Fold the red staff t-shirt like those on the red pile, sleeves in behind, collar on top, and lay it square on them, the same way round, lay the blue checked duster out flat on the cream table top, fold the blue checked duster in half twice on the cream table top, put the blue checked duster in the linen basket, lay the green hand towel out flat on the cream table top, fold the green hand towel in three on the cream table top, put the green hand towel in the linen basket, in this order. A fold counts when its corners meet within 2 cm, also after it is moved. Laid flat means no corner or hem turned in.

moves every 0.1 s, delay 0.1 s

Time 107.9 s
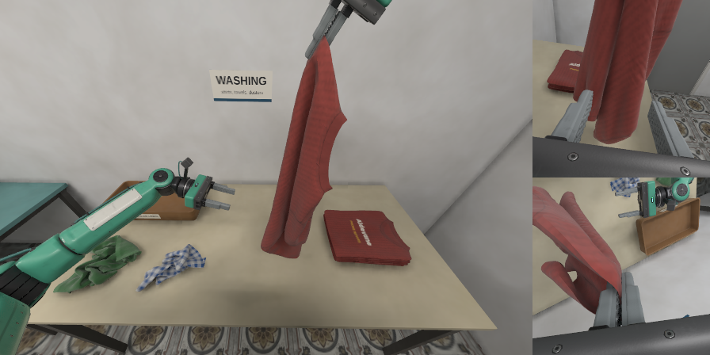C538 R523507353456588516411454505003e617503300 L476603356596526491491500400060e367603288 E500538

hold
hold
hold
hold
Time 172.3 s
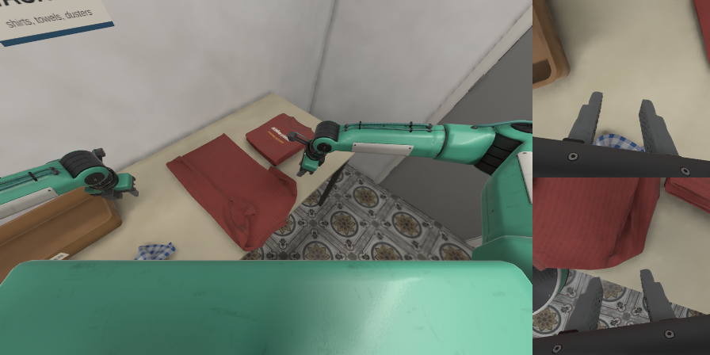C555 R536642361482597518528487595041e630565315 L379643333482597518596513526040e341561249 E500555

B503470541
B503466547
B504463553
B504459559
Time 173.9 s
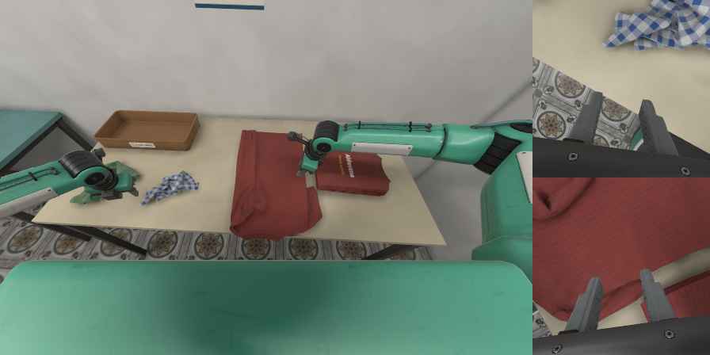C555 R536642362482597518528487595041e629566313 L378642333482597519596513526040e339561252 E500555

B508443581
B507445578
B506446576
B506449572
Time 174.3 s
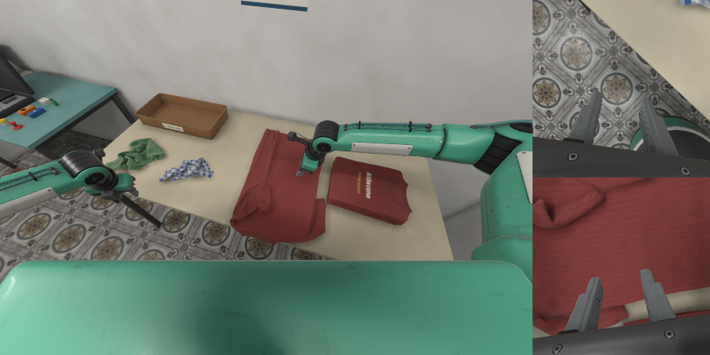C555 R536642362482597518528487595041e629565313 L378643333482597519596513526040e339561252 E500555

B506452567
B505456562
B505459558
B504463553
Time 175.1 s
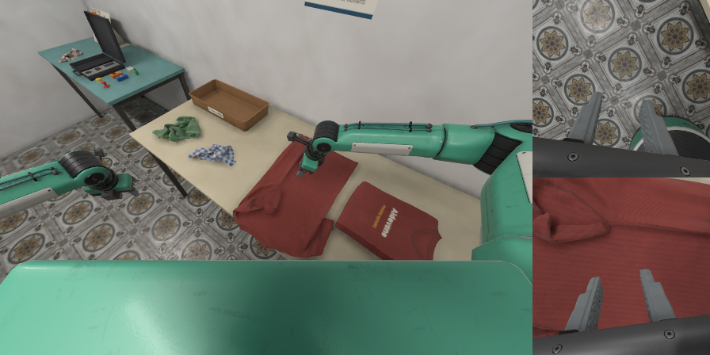C555 R536642362482597518528487595041e629565315 L378642333482597519596513526040e340561249 E500555

B501486520
B501491513
hold
hold
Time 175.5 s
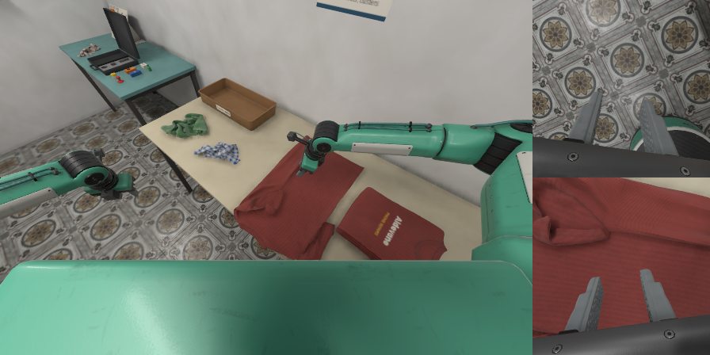C555 R536642362482597518528487595041e629565316 L378642333482597519596513526040e341561247 E500555

hold
hold
hold
hold
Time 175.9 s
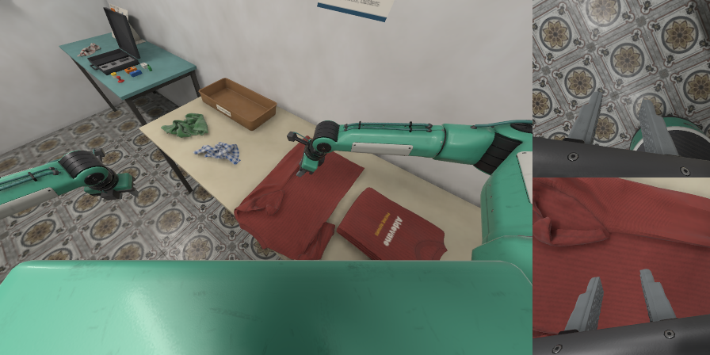C555 R536642361482597518528487595041e630565316 L379643333482597519596513526040e342561247 E500555

R507500501500503500504 L513499499500502500510
R513500502501507499500 L527500499499504499500
R519501504501511499500 L541501499498506498500
R522502505501514499500 L549501498498508498500
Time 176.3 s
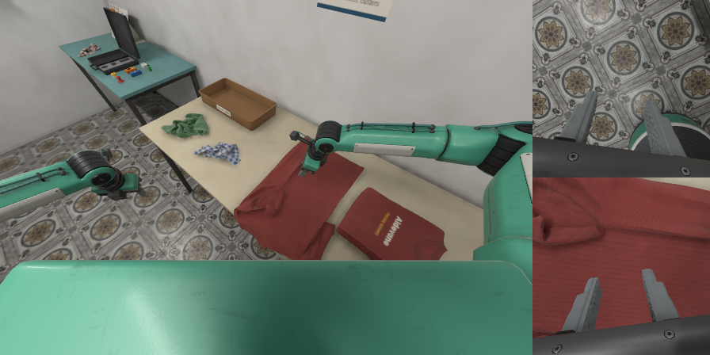C555 R539642362484597520534486593045e631565315 L386643333484597518597512522050e342564249 E500555

R525502506502515498500 L553501498498509498500
R525501505502515498500 L554501498498508498500
R524501505501514498500 L554502499498508498500
R525502505501514498500 L554502498498509498500
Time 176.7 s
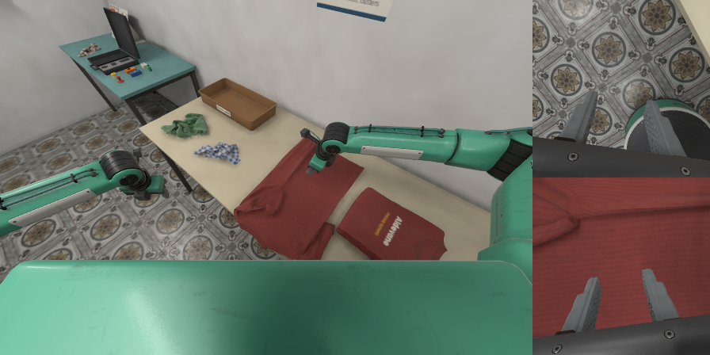C555 R549643365492596525554483583045e635566312 L408644333489598517599509510050e345577259 E500555

R525502505502515498500e505498495 L553502498498509498500
R525502505502515498500 L553501498498508498500e523530535
R524501505501515498500 L553501498498508498500
R524501505501514498500 L553502498498509498500
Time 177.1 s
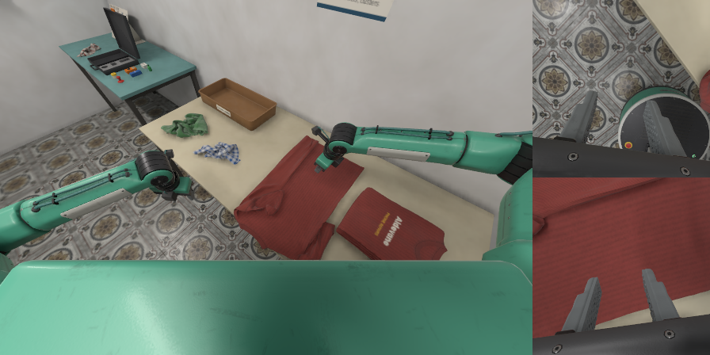C555 R560645368500596528570480569045e638565309 L431645332494599515600507496050e354591273 E500555

R524501505502514498500 L553502498498509498500
R525501505502515499500 L553502498498508498500
R524501505501515499500 L553502498498508498500
R524502505501514498500 L552501498498509497500
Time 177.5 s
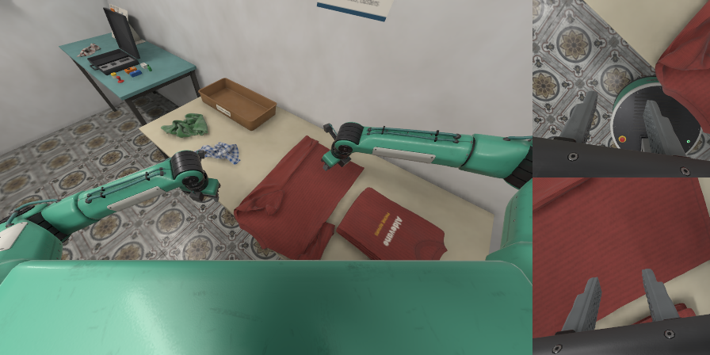C555 R570645371508595529583477551045e640566306 L454646332498599512599504483050e368603287 E500555

R524502505501514498500 L552502496498509497500e539516529
R524503505502515498500 L551503494498508498500
R524504505502515498500 L551503493498508498500
R523505506502515498500e500501500 L550505491498509498500
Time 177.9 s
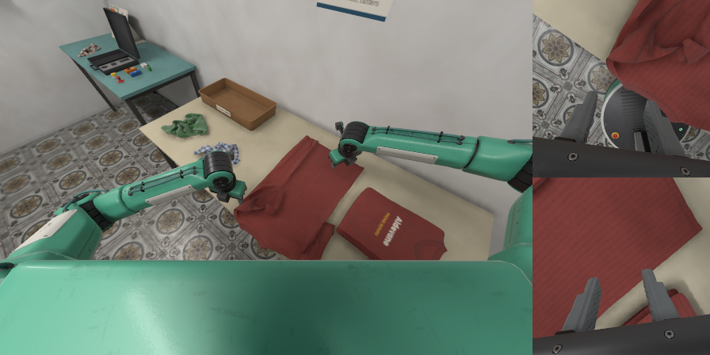C555 R581647373517595527591474532045e642567304 L476647330503600509596500471050e385611300 E500555

R523506507502515500500e500500500 L549506489498508499500
R522507508503516502500 L548506487498507499500e543509518
R523508509504516504500 L547506485499507500500e540498523
R523509509505516504500 L546508482499507501500e541497521
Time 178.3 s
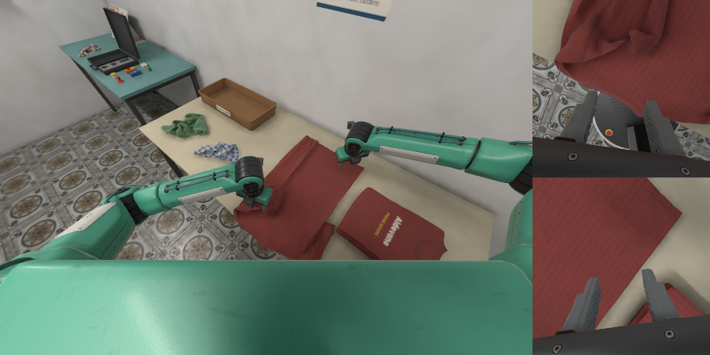C555 R591650377522594526596475508045e643567302 L497650326505600505592498460050e403617308 E500555

R523511509505516504500 L546509480499506501500e544504513
R522512510505516504500 L545510479499506501500e545509506
R522512511505517504500 L544510478499506501500e546508504
R522511511505517504500 L544510478499507500500
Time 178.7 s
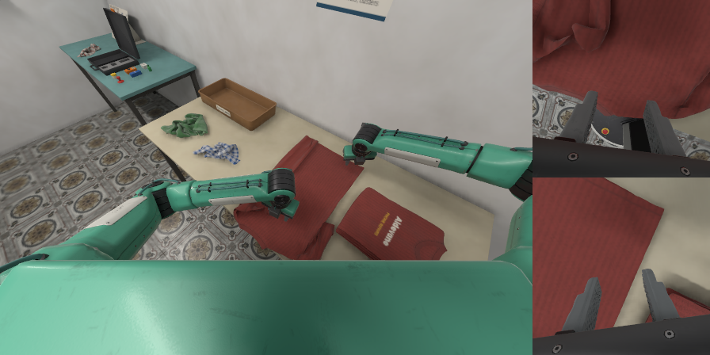C555 R601656382523594527597481483045e644570300 L517655317503600503587499451050e422618315 E500555

R522512511505516505500 L545510478499507500500
R522512511506516504500 L545510478499506501500
R522512511506517504500 L545510477499506501500
R522512510505516504500 L543509478499507501500
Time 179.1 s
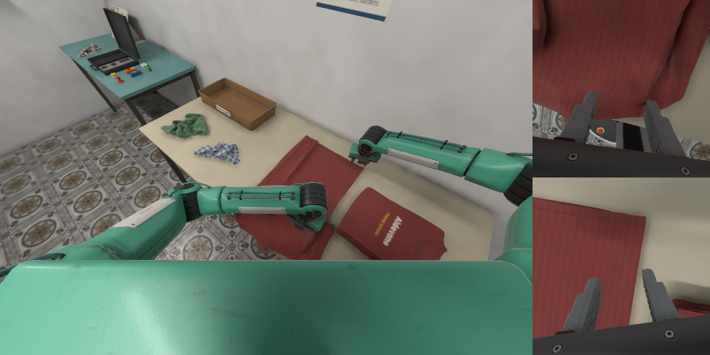C555 R610662387524593528590490458045e644574299 L537659308501600502582500443050e443621314 E500555

R521511509504515504500 L541508479500506500500
R518509509504514504500 L537508481500505500500
R514508507504511503500 L530507485499504500500
R510505505503508502500 L521504489499504500500
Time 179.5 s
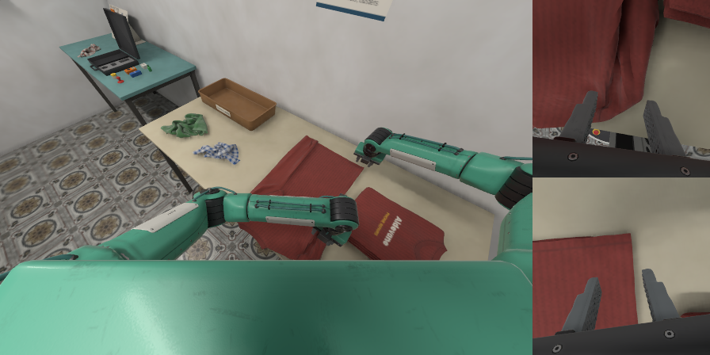C555 R619667392524593528579498439045e643577299 L554663300500600501577501436050e461622311 E500555

R505502502 L511501493
hold
hold
hold
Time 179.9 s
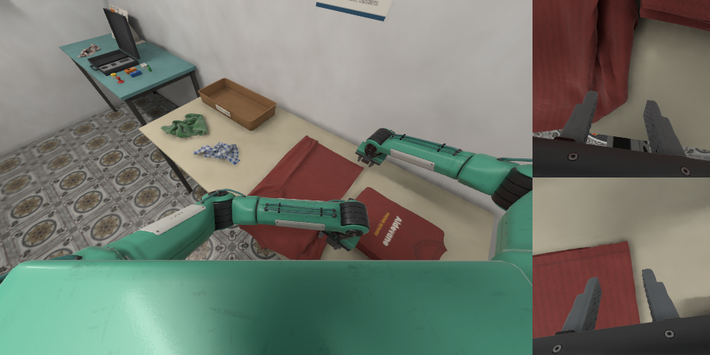C555 R621669393524593528576500435045e642579299 L559664298500600500575500434050e467621309 E500555

hold
hold
R498498499 L498500500
R497497500
hold
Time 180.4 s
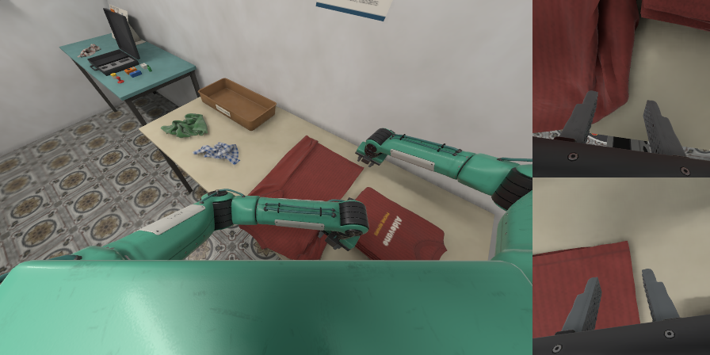C555 R621668393524593528576500435045e642579299 L558664298500600500575500434050e467622309 E500555

R498498499500501500500
hold
hold
R501503500 L499505499500500500496
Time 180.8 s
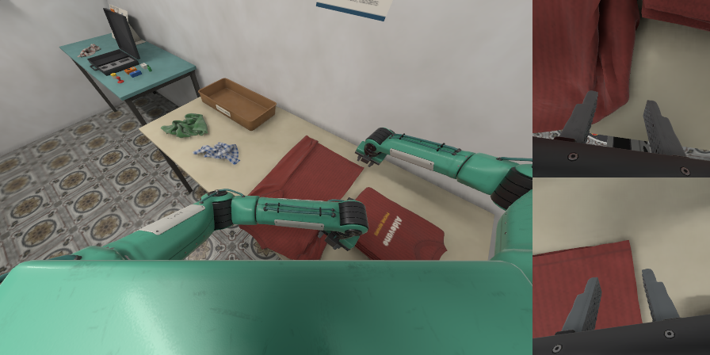C555 R621668393524593528575500434045e642579299 L559664298500600500575500434050e467622309 E500555

R502508502 L499511500
R502513504e492505507 L499517500e499501499
R503515505 L499521501
R504516505 L499522501
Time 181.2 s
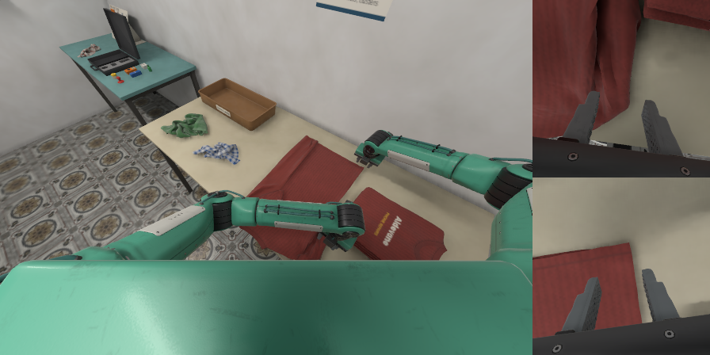C555 R622673395524593528575500434045e640580301 L559670299500600500575500434046e466622308 E500555

R504517505 L500522501
R504517505 L500523500
R504517505 L499523500
R504517505 L499521500
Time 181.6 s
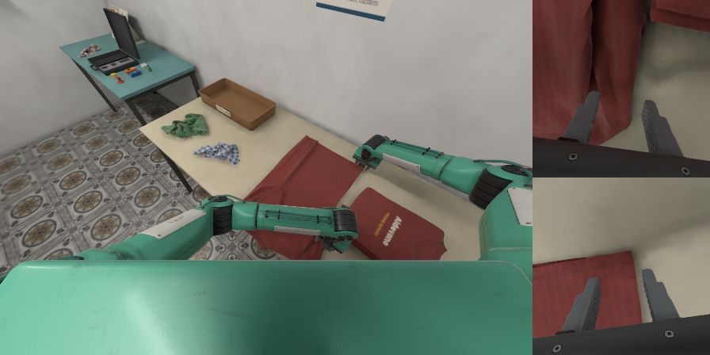C555 R624681397524593528575500434045e637584303 L559681299500600500575500434046e466625306 E500555

R504517504 L499519499
R503513504 L499515499
R502509502 L499510499
L499505499
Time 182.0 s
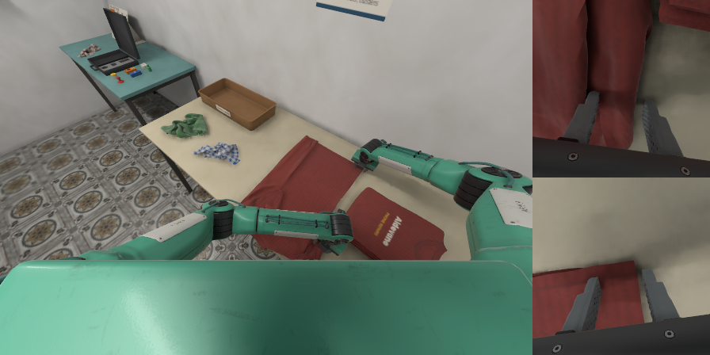C555 R626688400524593528575500434045e632589305 L559688299500600500575500434046e466627303 E500555

R499500499
L499503499500500500500
hold
hold
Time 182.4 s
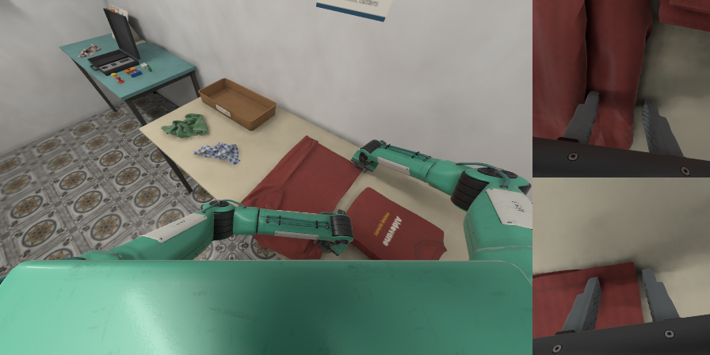C555 R626689400524593528575500434045e632590306 L559689300499600501575501434046e467627304 E500555

R499500500
R499501500
R499501499
hold
hold
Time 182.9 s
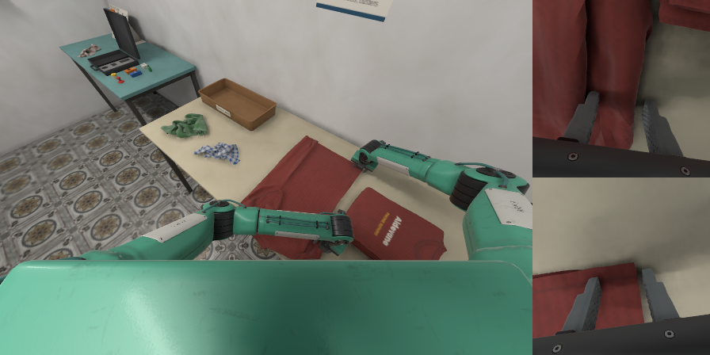C555 R627689400524593528575500434045e631590306 L559689300499600501575501434046e467627304 E500555

R500501499500500500497 L499503499499500500497
hold
L499503499499500499497
hold
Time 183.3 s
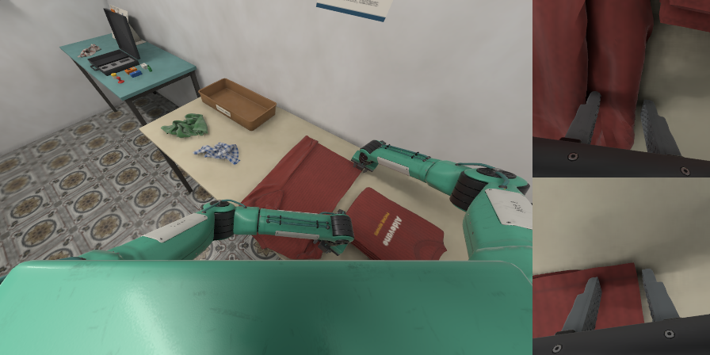C555 R627689400524593529575501434045e632590306 L559689300499600501575501434041e467627304 E500555

L499503499499500499497
R500501498500500499497
L499503498499500500497
R500501498499500499497
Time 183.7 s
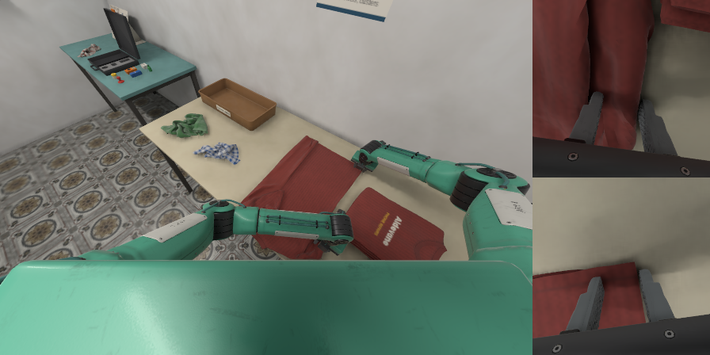C555 R627689400524593529575501434039e632590306 L559689300499600501575501434036e467627304 E500555

L499503498499500499497
R500501498499500500497
L499503498499500499497
R500501498500500500497
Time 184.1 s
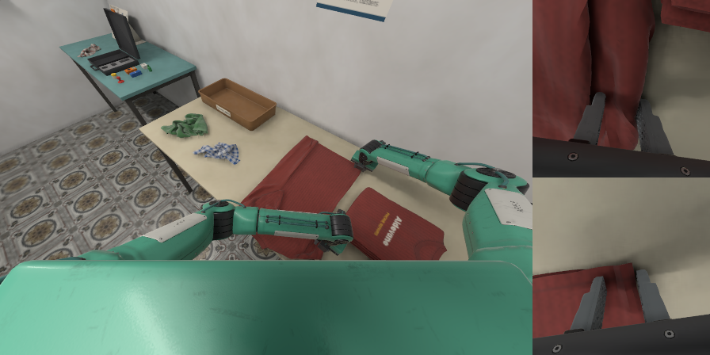C555 R626689401524593529575501434033e632590306 L559689300500600501575501434031e467627304 E500555

L500503498499500500497
R501501498500500499497
L499503498499500500497
R500501497499500500497 L499503498
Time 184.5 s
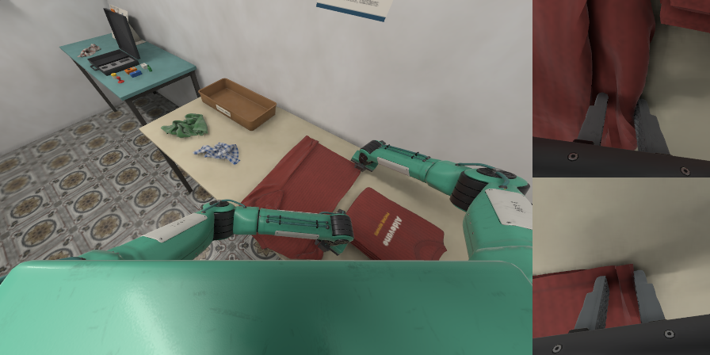C555 R626689401524593529576501435028e632590306 L559689300499600501575501434026e467627304 E500555

L499503498500500499497
R501501498499500499497
L499503498499500500497
R500501498500500500497
